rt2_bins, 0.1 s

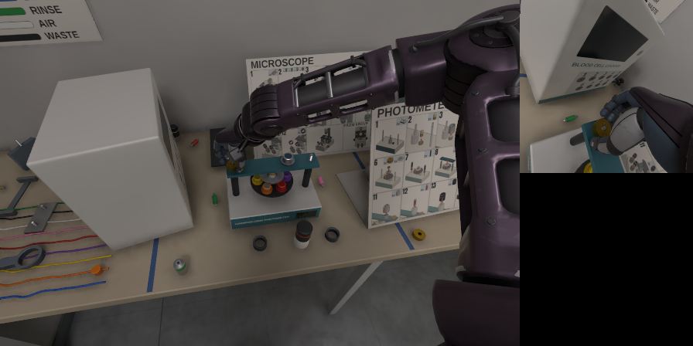R 522 -36 164, 0 0 -100, 81 59 0, 33, tips 12 17 105, 20 62 105, 5 62 105, -8 34 55, -18 32 50. Base. Head -12 48. Camera 128 -18 564, 65 -14 -74, -21 -98 0

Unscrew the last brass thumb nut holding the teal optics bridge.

0 124 126 129 128 128 128 151 128 128 128 128 128 128 128 128 128 128 128 128 128 128 128 128 128 128 128 128
